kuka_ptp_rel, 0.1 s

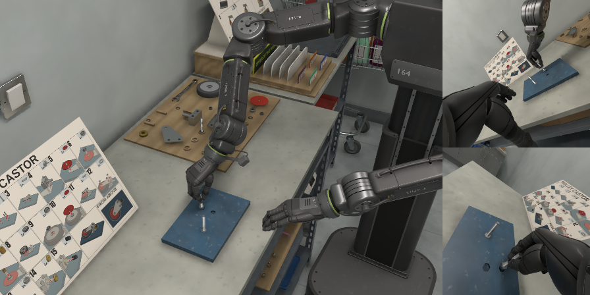R joints 73 63 -106 85 39 -41 81, 557 -428 61, 1 0 -100, 90 -43 1, 0, tips 13 34 105, 20 46 106, 5 43 106, -8 35 51, -18 34 47. L joints 73 1 -101 55 101 -19 -23, 589 -168 119, 12 -27 -96, -41 87 -29, 81, tips 13 10 103, 18 -89 104, 3 -90 105, -11 -90 102, -24 -88 86. Torso joints 840. Base. Camera 1316 100 938, -68 -41 -61, -52 85 0

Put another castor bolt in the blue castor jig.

R: PTP_REL {A1 -0.77, A2 -0.13, A3 0.76, A4 0.77, A5 -1.84, A6 -2.40, A7 3.77}
L: PTP_REL {A1 -0.02, A2 -0.01, A3 0.03, A4 -0.03, A5 0.02, A6 -0.02, A7 -0.05}
